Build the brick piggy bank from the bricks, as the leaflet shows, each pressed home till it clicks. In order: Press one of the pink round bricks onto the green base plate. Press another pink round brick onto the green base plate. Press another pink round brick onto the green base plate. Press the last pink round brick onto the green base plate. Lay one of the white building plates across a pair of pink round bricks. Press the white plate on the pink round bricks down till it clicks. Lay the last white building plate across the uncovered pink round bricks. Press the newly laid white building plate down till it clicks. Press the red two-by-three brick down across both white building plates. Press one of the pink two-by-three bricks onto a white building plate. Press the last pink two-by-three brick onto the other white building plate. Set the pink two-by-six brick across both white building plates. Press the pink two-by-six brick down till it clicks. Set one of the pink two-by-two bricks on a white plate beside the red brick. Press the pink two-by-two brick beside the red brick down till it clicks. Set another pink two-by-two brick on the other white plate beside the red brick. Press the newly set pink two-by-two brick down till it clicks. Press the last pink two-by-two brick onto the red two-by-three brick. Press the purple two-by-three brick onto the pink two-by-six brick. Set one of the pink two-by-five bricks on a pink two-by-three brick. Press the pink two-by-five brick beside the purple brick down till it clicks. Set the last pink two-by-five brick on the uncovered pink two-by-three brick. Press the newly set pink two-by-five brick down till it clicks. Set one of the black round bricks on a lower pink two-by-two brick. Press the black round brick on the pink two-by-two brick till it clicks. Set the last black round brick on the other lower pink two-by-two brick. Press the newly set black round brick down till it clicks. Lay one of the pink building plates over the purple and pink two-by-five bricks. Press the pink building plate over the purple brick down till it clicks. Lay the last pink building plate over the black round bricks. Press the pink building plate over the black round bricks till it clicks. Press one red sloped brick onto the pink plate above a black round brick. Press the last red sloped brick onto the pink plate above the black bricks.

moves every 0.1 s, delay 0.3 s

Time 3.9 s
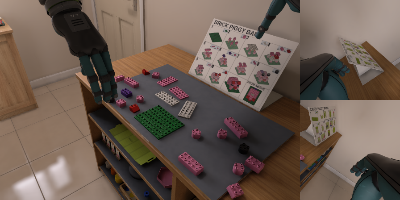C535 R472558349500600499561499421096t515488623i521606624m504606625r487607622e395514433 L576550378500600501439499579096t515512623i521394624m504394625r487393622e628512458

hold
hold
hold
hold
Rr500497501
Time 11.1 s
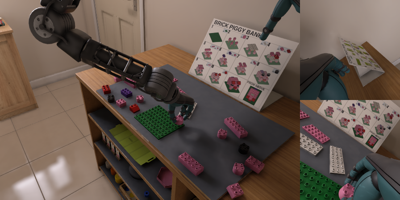C535 R520637417500600500581500559024t516526624i524565625m506566625r490541557e424549418 L576550378500600501439499579096t515512623i521394624m504394625r487393622e628512459

R499501500
hold
hold
R500503500
R500506501499499500500t501517495i499492498m500490497r500501500
R500505501t501518495
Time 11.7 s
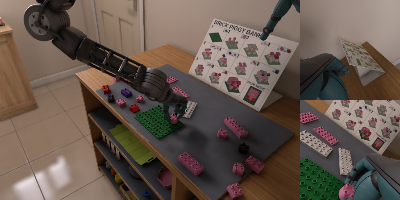C535 R517639419500600500580500560024t515526624i524565625m506566626r490542556e423548419 L576550378500600501439499579096t515512623i521394624m504394625r487393622e628512459

hold
Ri499491498m500489496
hold
R501500500500500499500
hold
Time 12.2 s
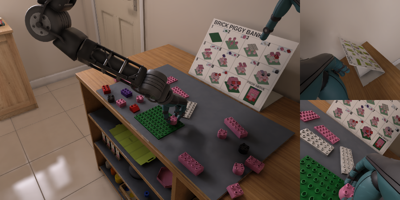C535 R517640419500600499579501561024t515526624i524565625m506566626r490543556e424549419 L576550378500600501439499579096t515512623i521394624m504394625r487393622e628512459

R499501500500501499500
R499503500
R500504500
R501505500
R500507501t501521494i498491497
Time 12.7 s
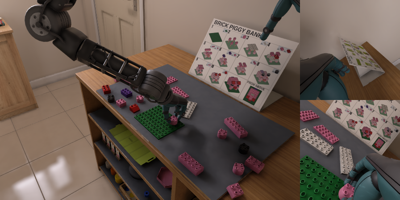C535 R517640419502600499580499561024t515526624i524564625m506566626r490543556e423549419 L576550378500600501439499579096t515512623i521394624m504394625r487393622e628512459

R500508501t501521494
R500509500
Ri499492498
R500507500
hold
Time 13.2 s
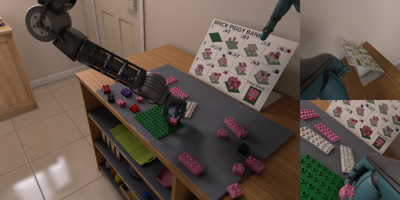C535 R517642419502600499580499560024t515525624i524563625m506565625r490543556e424549419 L576550378500600501439499579096t515512623i521394624m504394625r487393622e628512459

hold
R500503500t501511498i499496499m500495498
R500500500t499500500i499500500m500499500
R500500500t500498500i500502500m500502500
R500500499t500496500i500504500m500504500
R500497499t500491500i500513500m500512500r500499502
R499492501t500485500i500518500m500518500r500498506
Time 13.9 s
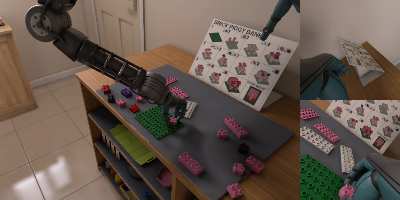C535 R517642419502600499580499560027t515523624i524565625m506566625r490543556e424549419 L576550378500600501439499579096t515512623i521394624m504394625r487393622e628512459

R495486506500501500500t500490500i500513500m500513500r500497507
R489483513500504500500r500499506e483488513
R479487524500506500500r500500504e477483522
R471495535500508500500
R467499540500509501500
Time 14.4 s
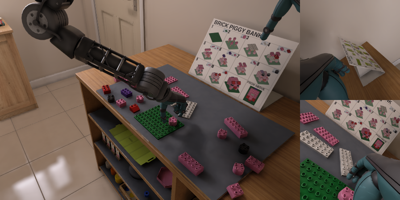C535 R515637422502600499581499558058t515510624i524583625m507584625r490540563e419546421 L576550378500600501439499579096t515512623i521394624m504394625r487393622e628512459

R465500542500509501500t500501500
R465500542500509500500e479471532
R466500541500508500500e483471532
R470500537500507501500
R475500530500506501500
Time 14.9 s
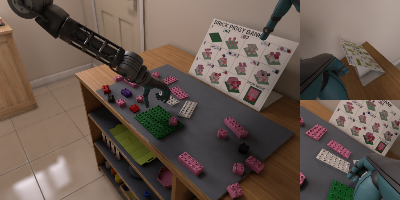C535 R497635443501600499590500545058t515510624i524583625m507584625r490541565e406532437 L576550378500600501439499579096t515512623i521394624m504394625r487393622e628512459

R481502522501505500500
R486503516501504500500
R493502508
hold
hold
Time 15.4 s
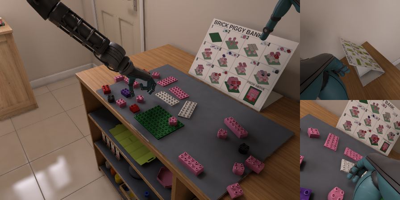C535 R484636458500600500594500535058t515510624i524583625m507584625r490541565e401522446 L576550378500600501439499579096t515512623i521394624m504394625r487393622e628512459

R501507501t500505500i500495500m500495500
R501513502
R501515502t500505500i500495500m500495500
R500514501t500504500i500495500m500495500
R500511500t500504500i500495500m500495500
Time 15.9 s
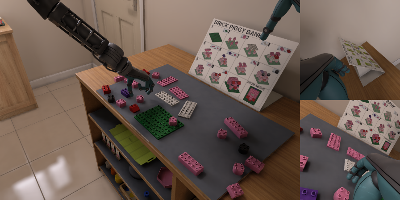C535 R484639459500600500594500534051t515514624i524579625m507580626r490541565e402524446 L576550378500600501439499579096t515512623i521394624m504394625r487393622e628512459

R500506500t500504500i500495500m500495500
Rt500504500i500495500m500495500
Rt500504500i500495500m500495500
Rt500504500i500495500m500494500
Rt500504500i500495500m500494500
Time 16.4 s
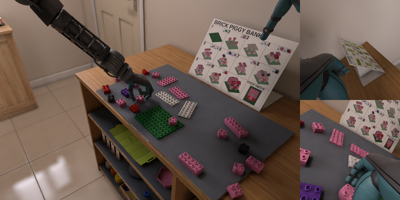C535 R484644459500600500594500534037t515520624i524572625m506572626r490541565e404527444 L576550378500600501439499579096t515512623i521394624m504394625r487393622e628512459

Rt500505500i500495500m500494500
Rt500502500i500495500m500497500
Rt499500500m500500499
Rt500509498i499497499m500495498
R500497500t501517496i499494498m499492497r500500497
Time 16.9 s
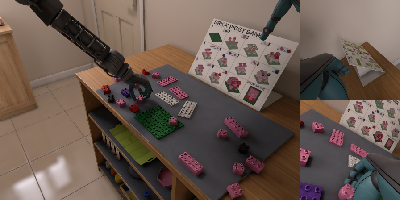C535 R484643459500600500594500534027t515523625i524565626m507566626r490541565e404527444 L576550378500600501439499579096t515512623i521394624m504394625r487393622e628512459

R501493498500499500500
R506487492500497500500r500500497
R513484484500494500500i499494498r500500497e498500496
R525488472500490500500
R533495462500487500500r500500497
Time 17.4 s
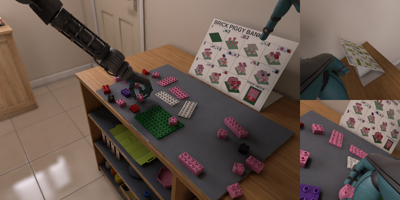C535 R485640458500600500593500536025t515525624i524564626m506565625r490541562e403526443 L576550378500600501439499579096t515512623i521394624m504394625r487393622e628512459

R535499459500487500500i499493498m500492497r500501497
R530501465501489500500e519525470
R522504475501492500500r500501498
R515506483500494500500r500501498
R507505491
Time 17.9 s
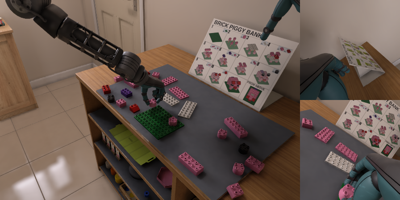C535 R501637440500600500584500555024t515525624i524564625m506565625r490542558e410537430 L576550378500600501439499579096t515512623i521394624m504394625r487393622e628512459

R502502498
hold
R500500500
hold
R501503501
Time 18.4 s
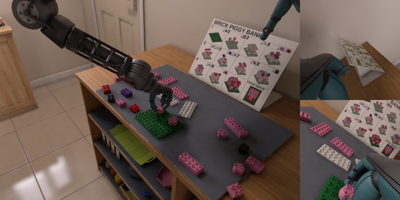C535 R505639435500600500581500559024t515525624i524564625m506565625r490543556e413541426 L576550378500600501439499579096t515512623i521394624m504394625r487393622e628512459

R501505502500499500500
hold
hold
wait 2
R500502500499500501500
R500505500
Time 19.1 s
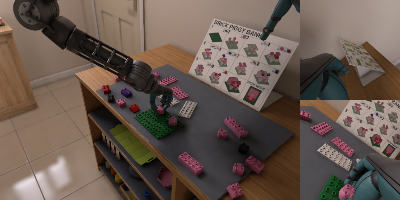C535 R505640435500600500580500560024t515525624i524564625m506565625r490543556e414542426 L576550378500600501439499579096t515512623i521394624m504394625r487393622e628512459

R500506500500500500500
R500507499
R500509500t502518496i498493498r500501500
R500508500t502520494i498492497m500491497
R499507500t502521494
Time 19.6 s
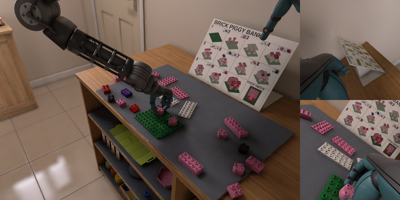C535 R505642435499600500580501560024t515525624i524563625m506565625r490543556e415543426 L576550378500600501439499579096t515512623i521394624m504394625r487393622e628512459

hold
Rm500491497
R500506500
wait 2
R500503500t501510498i499496499m500495499
R500500500t499500500i500499500m500499500
R500500500t500498500i500502500m500502500
R500499499t500496500i500504500m500504500
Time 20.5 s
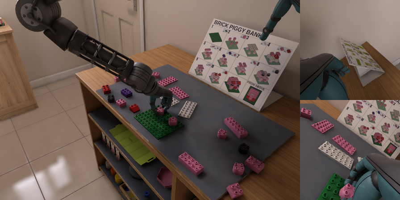C535 R505643435499600499580501560024t515525624i523563625m506564625r490544556e416543426 L576550378500600501439499579096t515512623i521394624m504394625r487393622e628512459

R500496499t500491500i500513500m500512500r500499502
R501492499t500486500i500518500m500518500r500499505
R505485497500498500500t500491500m500513500r500499505
R512480492500496500500i500507500r500499505
R527484484500495499500r500499504
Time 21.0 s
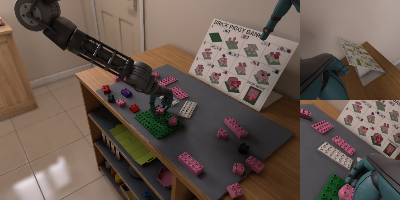C535 R506641435499600499580501560047t515514624i524576625m507577625r490543558e415542426 L576550378500600501439499579096t515512623i521394624m504394625r487393622e628512459

R539492478501494499500r500498504e529522487
R547497474501492500500e539527485
R548499472500492500500e545526481
R548500471500492500500r500500501e547522479
R548500471500492500500e550519479
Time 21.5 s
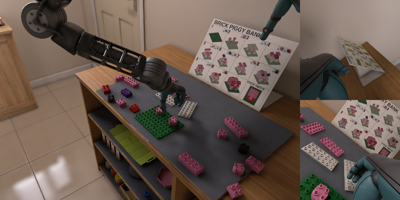C535 R521634426500600500573500568058t515510624i524583625m507583625r490540565e425550419 L576550378500600501439499579096t515512623i521394624m504394625r487393622e628512459

R549500471500492500500e552515479
R547500473500492499500e552510480
R542500476500493499500
R535501480500494500500
R525504485500496500500
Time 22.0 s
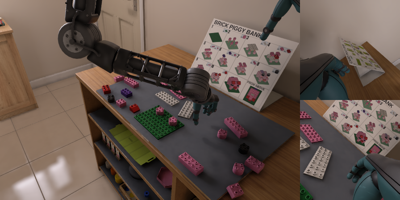C535 R548634411500600500562500579058t515510624i524583625m507583625r490540566e453559408 L576550378500600501439499579096t515512623i521394624m504394625r487393622e628512459

R516506490500497500500
R507505495
hold
hold
hold
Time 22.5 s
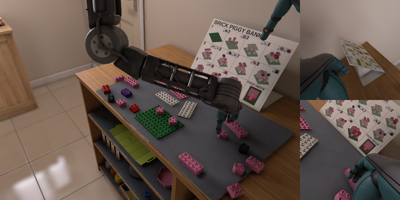C535 R561636403500600500556500583058t515510624i524583625m507583625r490540566e469559403 L576550378500600501439499579096t515512623i521394624m504394625r487393622e628512459

hold
hold
R500507499t500505500i500494500m500495500
R500513498
R501515499t500505500m500495500
R500514500t500504500i500495500m500495500
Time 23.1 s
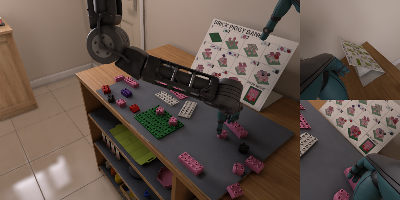C535 R560637403500600500556500583056t515511624i524582625m507582625r490540566e469559403 L576550378500600501439499579096t515512623i521394624m504394625r487393622e628512459

R500510500t500504500m500495500
R500506500t500504500i500496500m500495500
Rt500504500i500496500m500495500
Rt500504500i500496500m500495500
Rt500504500i500496500m500495500
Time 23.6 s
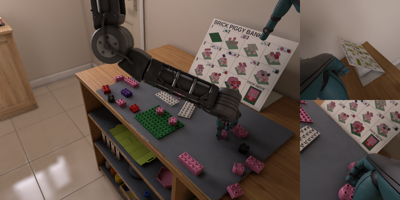C535 R560643403500600500556500583042t515518624i524574625m506574625r490540566e471560404 L576550378500600501439499579096t515512623i521394624m504394625r487393622e628512459

Rt500504500i500496500m500495500
Rt500504500i500496500m500495500
Rt500504500i500496500m500495500
Rt499500500i500496500m500501500
Ri500496501
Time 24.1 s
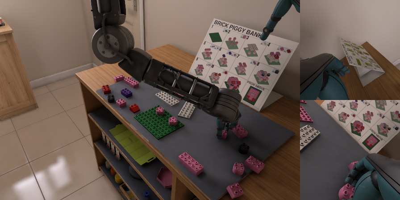C535 R560643403500600500556500583028t516523624i524567625m506566625r490540566e472560404 L576550378500600501439499579096t515512623i521394624m504394625r487393622e628512459

R500497499t500505499i500499500m500497499
R499492499500501500500t501513497i499497498m500493498r500500498
R494482500500503500500t501514497i499497498r500500497
R485475502500505500500t501514497i499495499m499493498r500500497
R466479505500507500500t501515497i499494499m499492498r500500497
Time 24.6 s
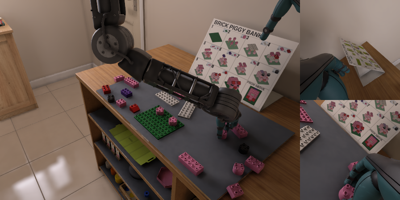C535 R560642403500600500556500583026t515524624i524565625m507566625r490540566e471560403 L576550378500600501439499579096t515512623i521394624m504394625r487393622e628512459

R448488507500508500500t501516496i499493498m499490497r500500497
R438495508500509500500t502518495i499491497m500489496r500500497
R437499507501509500500t502520494r500500497e438483516
R438500508501509500500r500501497
R438501508500510500500
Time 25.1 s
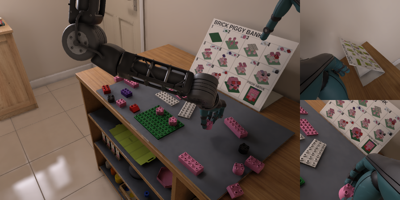C535 R540633405500600500567500574024t516526624i523565625m506566626r490540560e444557407 L576550378500600501439499579096t515512623i521394624m504394625r487393622e628512459

R443504507500509501500r500501498
R452507506500507500500
R470514504500505500500
R484519502500504500500t501519494r500501499
R495513501
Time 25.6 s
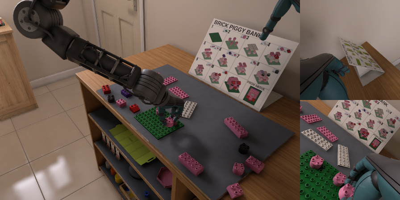C535 R508634409501600500578500562024t516526624i524565625m506566626r490542557e417543413 L576550378500600501439499579096t515512623i521394624m504394625r487393622e628512459

hold
hold
hold
R500502500498498498500
R500503500496497496500
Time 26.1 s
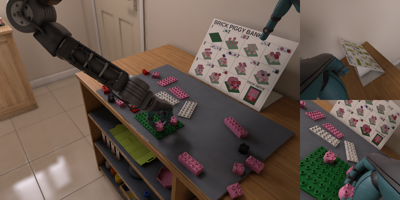C535 R504639409501600500580499560024t516526624i524564625m506566626r490542556e415542415 L576550378500600501439499579096t515512623i521394624m504394625r487393622e628512459

hold
R500501501
hold
hold
hold
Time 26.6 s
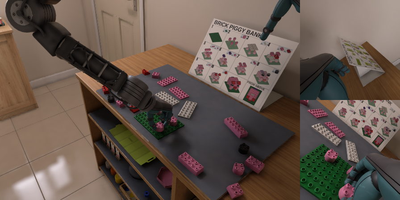C535 R504640409504600497579499562024t516526624i524564625m506566626r490542556e415541415 L576550378500600501439499579096t515512623i521394624m504394625r487393622e628512459

hold
R500502500501500499500t500519495m499489495r500501500
R500505500
R500506500
R501507500
R501509500
R500508500
